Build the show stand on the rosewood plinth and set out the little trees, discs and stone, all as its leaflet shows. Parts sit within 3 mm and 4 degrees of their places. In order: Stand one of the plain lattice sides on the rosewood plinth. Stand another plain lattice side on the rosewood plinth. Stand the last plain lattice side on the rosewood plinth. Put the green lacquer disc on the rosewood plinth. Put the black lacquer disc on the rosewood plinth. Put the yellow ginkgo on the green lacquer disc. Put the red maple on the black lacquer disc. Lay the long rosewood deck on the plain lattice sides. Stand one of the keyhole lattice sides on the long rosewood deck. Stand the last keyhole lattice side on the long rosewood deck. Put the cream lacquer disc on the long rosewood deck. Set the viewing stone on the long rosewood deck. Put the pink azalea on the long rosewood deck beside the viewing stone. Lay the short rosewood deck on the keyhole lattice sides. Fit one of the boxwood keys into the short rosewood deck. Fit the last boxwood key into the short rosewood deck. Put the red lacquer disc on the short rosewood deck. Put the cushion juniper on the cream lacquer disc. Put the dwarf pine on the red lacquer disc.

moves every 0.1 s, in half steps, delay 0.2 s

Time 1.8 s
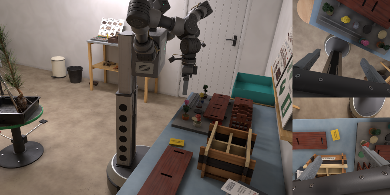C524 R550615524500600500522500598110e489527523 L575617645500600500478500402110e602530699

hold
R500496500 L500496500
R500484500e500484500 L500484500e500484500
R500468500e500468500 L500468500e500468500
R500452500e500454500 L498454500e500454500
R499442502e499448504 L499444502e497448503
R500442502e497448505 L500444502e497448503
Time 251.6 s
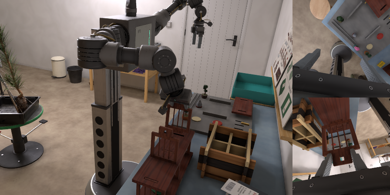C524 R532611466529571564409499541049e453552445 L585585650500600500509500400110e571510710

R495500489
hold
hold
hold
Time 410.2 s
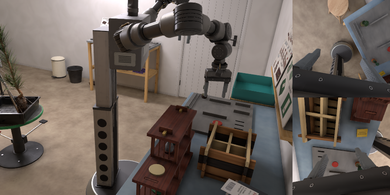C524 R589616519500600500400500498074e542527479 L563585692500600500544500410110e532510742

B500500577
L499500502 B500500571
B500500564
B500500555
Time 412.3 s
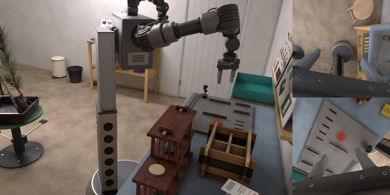C524 R612619563500600500406500465074e584530514 L530585719500600500571500430110e481510756

R500580500
R500580502e515544511
R500578502
R499578502
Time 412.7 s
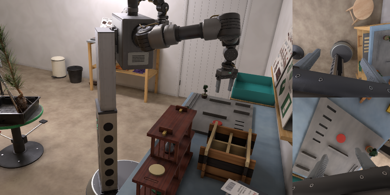C524 R612636563500600500406500465074e587539515 L530585719500600500571500430110e481510756

R500578502
R500580502
R500578502
R499580502
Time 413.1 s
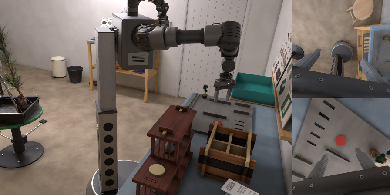C524 R612650564500600500406500465074e590549518 L530585719500600500571500430110e480510756

R500578502e504566507 Le500498500
R500580500e502564508
R500578502
R500576502
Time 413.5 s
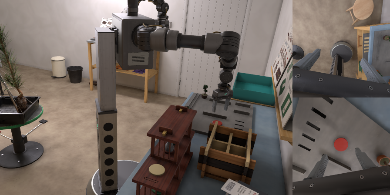C524 R612668564500600500406500465074e591561520 L530585719500600500571500430110e480510756

R500568502
R500550500
R498534500
hold
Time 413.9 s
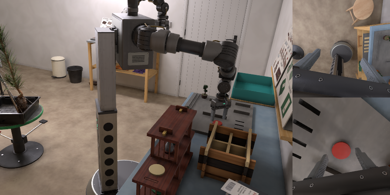C524 R612681565500600500406500465074e591571524 L530585719500600500571500430110e480510756

R500504500
hold
R500500500500502500460
R500500500500500500460
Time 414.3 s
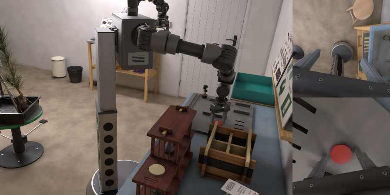C524 R612683565500600500406500465074e591572524 L530585719500600500571500430110e480510756

R500500500500500500460
R500500500500500500460
R500500500500500500490
R500500500500500500490
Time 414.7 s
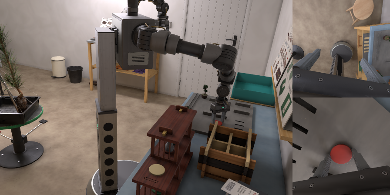C524 R612683565500600500406500465056e591572524 L530585719500600500571500430110e480510756

R500500500500500500490
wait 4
R500486500
R500470500
R500442500
R498420499e499440482
R500398500
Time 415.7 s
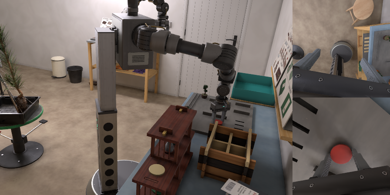C524 R612680565500600500406500466056e591569522 L530585719500600500571500430110e480510756

R500388498
R500384500
R500382500
R498386500
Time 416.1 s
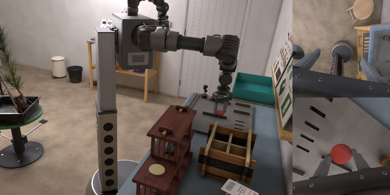C524 R612660565501600500406501465056e590555518 L530585719500600500571500430110e481510756

R500382500e484424487
R500384500e483424490
R500390500e482430492
R499406502e484444494
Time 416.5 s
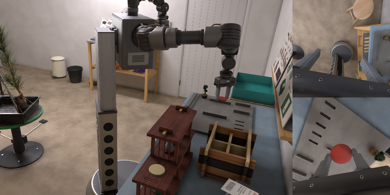C524 R612637564501600500406501465056e587541514 L530585719500600500571500430110e481510756

R500426500e484444500
R502450500e486452503
R502468500e491468504
R500484500e494482501
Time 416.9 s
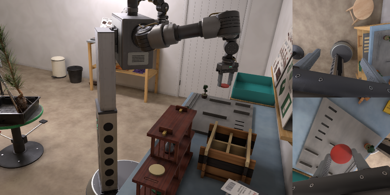C524 R612620565500600500406500466056e584530514 L530585719500600500571500430110e481510756

R500494500
hold
hold
B500500497
